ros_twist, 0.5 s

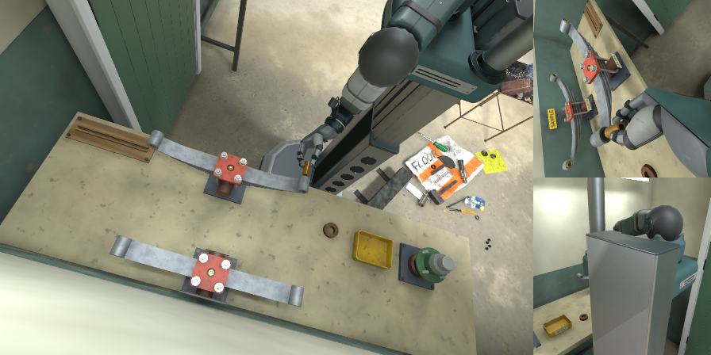R 198 339 165, 1 100 -1, 57 -1 -82, 11, tips 14 32 124, 24 57 125, 6 60 125. Base. Camera 382 740 866, -10 -41 -91, -95 -24 21

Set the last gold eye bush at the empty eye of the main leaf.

twist: {linear: {x: 0.002, y: 0.032, z: 0.001}, angular: {x: 0.00, y: 0.00, z: 0.02}}
gripper: {position: 0.000}
thumb: {thumb_x: 0.000, thumb_y: 0.000, thumb_z: 0.000}
index: {index_x: 0.000, index_y: 0.000, index_z: 0.000}
middle: {middle_x: 0.000, middle_y: 0.000, middle_z: 0.000}
cmd_vel: {linear: {x: 0.000, y: 0.000}, angular: {z: 0.000}}
